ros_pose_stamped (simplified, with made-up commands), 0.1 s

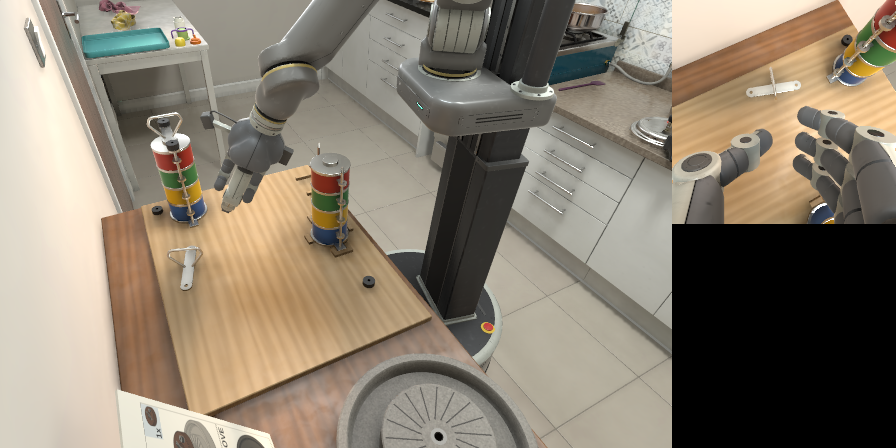R 600 214 206, 43 -15 -89, -30 -96 2, 24, tips 0 -25 176, 30 23 178, 0 22 178, -30 22 178. Base. Camera 569 918 701, -19 -74 -64, -97 24 1
pose: {position: {x: 0.5999, y: 0.2144, z: 0.2057}, orientation: {x: 0.961, y: -0.143, z: 0.232, w: 0.043}}
gripper: {position: 0.0240}
thumb: {thumb_x: 0.0000, thumb_y: -0.0249, thumb_z: 0.1755}
index: {index_x: 0.0303, index_y: 0.0227, index_z: 0.1781}
middle: {middle_x: 0.0000, middle_y: 0.0224, middle_z: 0.1782}
ring: {ring_x: -0.0303, ring_y: 0.0222, ring_z: 0.1781}
base: {forward: 0.0000, left: 0.0000, turn_left: 0.000}

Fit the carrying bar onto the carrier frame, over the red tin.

pose: {position: {x: 0.6380, y: 0.2165, z: 0.1704}, orientation: {x: 0.956, y: -0.076, z: 0.275, w: 0.068}}
gripper: {position: 0.0253}
thumb: {thumb_x: 0.0000, thumb_y: -0.0259, thumb_z: 0.1758}
index: {index_x: 0.0303, index_y: 0.0236, index_z: 0.1785}
middle: {middle_x: 0.0000, middle_y: 0.0232, middle_z: 0.1785}
ring: {ring_x: -0.0303, ring_y: 0.0232, ring_z: 0.1785}
